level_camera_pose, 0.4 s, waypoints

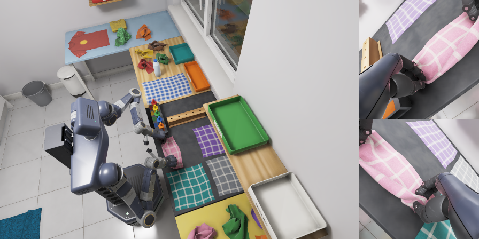R -137 1311 536, 0 100 1, 84 0 55, 0, tips 18 46 121, 24 61 125, 5 59 125, -10 43 56, -22 42 51. L -209 1314 712, 0 100 1, -99 0 -16, 0, tips 15 -49 124, 24 -61 126, 5 -58 124, -10 -43 56, -22 -42 51. Base. Camera 1338, -5 82 57, 100 6 0
R466828384500600501584500555000t500500500i500500500m500500500r500500500l500500500 L448829428500600501401500484000t500500500i500500500m500500500r500500500l500500500 B500500500

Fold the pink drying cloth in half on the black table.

R468823384t501520489i497482493m500486493l501500500 L450822429500600501401500484000t504468482i497517493m501514493l501501500
